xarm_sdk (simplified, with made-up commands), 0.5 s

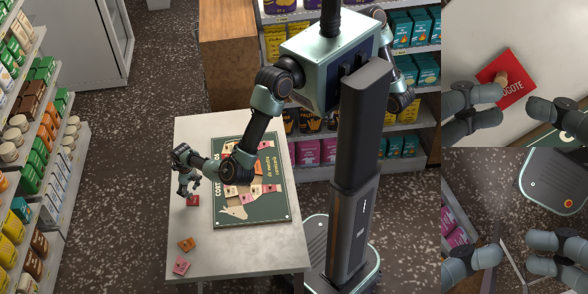R 218 -235 899, -4 4 -100, -51 86 6, 18, tips 0 -18 129, 12 17 131, -12 17 130. L 354 480 875, 0 -1 -100, 18 -98 1, 17, tips 0 18 129, 12 -17 131, -12 -17 130. Base. Camera -803 1048 2375, 60 -39 -70, -64 -76 -12
right.set_servo_cartesian([217.8, -235.4, 898.5, 176.8, -0.7, -149.5])
right.set_gripper_position(120)
right.move_thumb(0.0, -18.1, 129.0)
right.move_index(11.5, 16.7, 130.6)
right.move_middle(-11.5, 16.8, 130.5)
left.set_servo_cartesian([353.7, 479.7, 874.8, 179.5, 0.3, 10.3])
left.set_gripper_position(118)
left.move_thumb(0.0, 17.7, 129.1)
left.move_index(11.5, -17.1, 130.6)
left.move_middle(-11.5, -16.6, 130.4)
base.move(0.0, 0.0, 0.0)

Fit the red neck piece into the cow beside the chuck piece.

right.set_servo_cartesian([217.7, -235.6, 898.5, 176.7, -0.7, -149.5])
right.set_gripper_position(122)
right.move_thumb(0.0, -18.3, 129.1)
right.move_index(11.5, 16.6, 130.0)
right.move_middle(-11.5, 17.3, 130.4)
left.set_servo_cartesian([358.1, 492.4, 868.4, 179.9, 0.0, 10.3])
left.set_gripper_position(116)
left.move_thumb(0.0, 17.8, 129.1)
left.move_index(11.5, -17.1, 129.9)
left.move_middle(-11.5, -16.7, 130.3)
